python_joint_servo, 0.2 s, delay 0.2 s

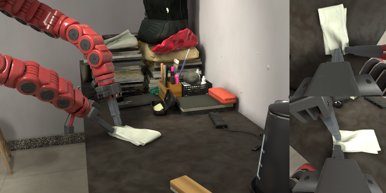R joints -20 -5 13 19 62 -8 -44, 489 -106 21, 59 38 -71, 54 -84 0, 0. L joints -77 5 26 10 61 -18 -24, 520 -82 35, 17 -25 -95, -83 -56 0, 0. Torso joints 868. Camera 415 -1273 474, 16 95 -28, 98 -18 -5
right.servo_j([-0.358, -0.079, 0.233, 0.334, 1.081, -0.144, -0.770])
right.gripper.move(0.000)
left.servo_j([-1.339, 0.080, 0.454, 0.167, 1.069, -0.316, -0.411])
left.gripper.move(0.000)
torso.move(0.868)

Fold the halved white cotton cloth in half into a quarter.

right.servo_j([-0.367, -0.077, 0.233, 0.330, 1.098, -0.140, -0.786])
